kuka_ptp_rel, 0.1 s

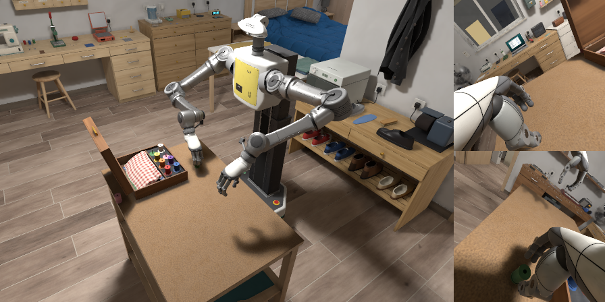R joints 54 27 -72 112 52 -57 11, 500 105 54, -1 0 -100, 17 99 0, 45, tips 14 20 134, 25 81 135, 7 81 135, -11 82 131. L joints 41 103 -68 122 42 -30 73, 564 498 193, 9 -6 -99, -99 -9 -9, 50, tips 13 -18 134, 25 -83 136, 7 -83 135, -11 -84 131. Torso joints 726. Base. Camera 1090 1250 1054, -46 -67 -59, -83 55 2

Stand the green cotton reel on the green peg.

R: PTP_REL {A1 -0.35, A2 -0.17, A3 -0.23, A4 -0.45, A5 -0.31, A6 0.35, A7 -0.27}
R: GRIP(45.3)
L: GRIP(49.9)
